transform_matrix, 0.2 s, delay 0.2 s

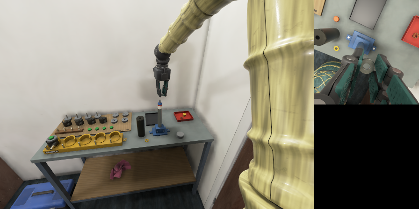R 748 -351 296, 1 0 -100, -15 -99 0, 21. Head -25 31. Camera 131 -37 618, 78 -36 -51, -42 -91 0
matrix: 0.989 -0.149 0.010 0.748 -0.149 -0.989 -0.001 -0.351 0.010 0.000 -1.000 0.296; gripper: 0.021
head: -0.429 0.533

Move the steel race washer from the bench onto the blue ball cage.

matrix: 0.989 -0.148 0.007 0.744 -0.148 -0.989 0.004 -0.332 0.006 -0.005 -1.000 0.297; gripper: 0.013
